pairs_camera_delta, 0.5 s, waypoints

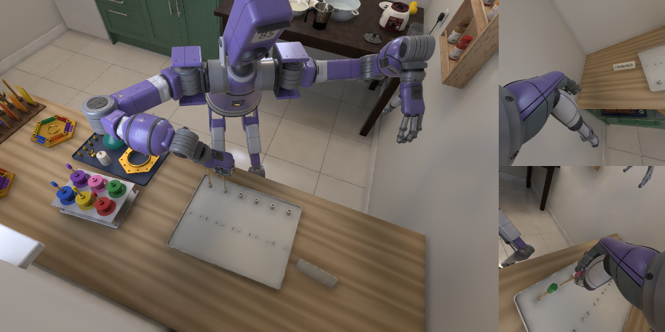R -95 22 929, -6 56 83, 98 -12 15, 5, tips 15 36 124, 24 57 125, 6 53 125, -10 40 63. L 454 -128 831, -5 56 83, -15 -82 55, 96, tips 15 12 123, 21 -106 124, 4 -106 125, -13 -107 122. Base. Camera 944, 5 -56 -83

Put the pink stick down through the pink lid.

R: position x=+0 y=-11 z=-14 rotation rx=-0.1 ry=+0.4 rz=+0.7 grip=-5 thumb thumb_x=+0 thumb_y=+4 thumb_z=+0 index index_x=+0 index_y=-3 index_z=+0 middle middle_x=+0 middle_y=-3 middle_z=+0 ring ring_x=+0 ring_y=+0 ring_z=+0 | L: position x=+0 y=+0 z=+0 rotation rx=+0.1 ry=+0.0 rz=+0.0 | base forward=+0 left=+0 turn_left=+0.0
